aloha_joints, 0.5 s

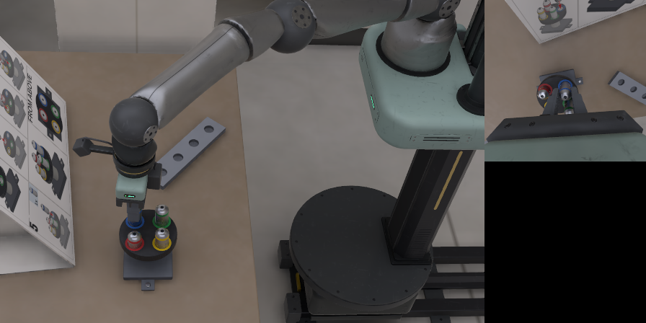R joints -25 78 56 27 -54 86 -126, 639 428 115, 0 0 -100, -12 -99 0, 23. Torso joints 582. Camera 614 1301 1273, -11 -64 -76, -99 7 9
[-0.432, 1.365, 0.976, 0.468, -0.949, 1.504, -2.208, 0.21, 0.582]

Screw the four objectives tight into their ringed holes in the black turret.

[-0.439, 1.360, 0.943, 0.461, -0.918, 1.502, -1.042, 0.15, 0.582]
